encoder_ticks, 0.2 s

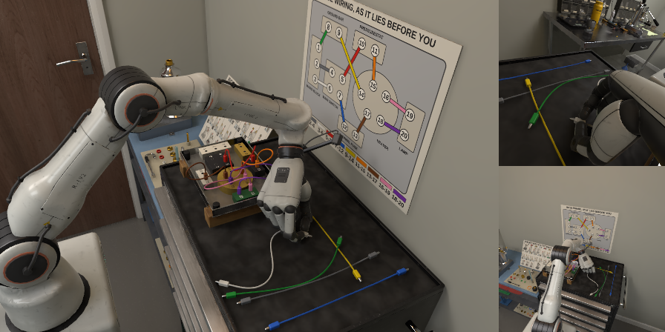R joints -8 41 77 -69 112 130, 646 -83 6, 17 -30 -94, -81 -59 4, 0, tips 25 54 154, 26 80 157, 10 64 89, -14 61 80, -31 59 73. Torso joints 527. Base. Camera 238 -651 740, 34 72 -60, 91 -42 0
1958,2515,2926,1259,3324,3524,0,25,54,154,26,80,157,10,64,89,-14,61,80,-31,59,73,527,0,0,2048

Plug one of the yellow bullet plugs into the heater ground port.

1959,2518,2929,1266,3312,3530,0,26,59,152,27,74,154,9,64,90,-15,61,80,-31,59,73,527,0,0,2048
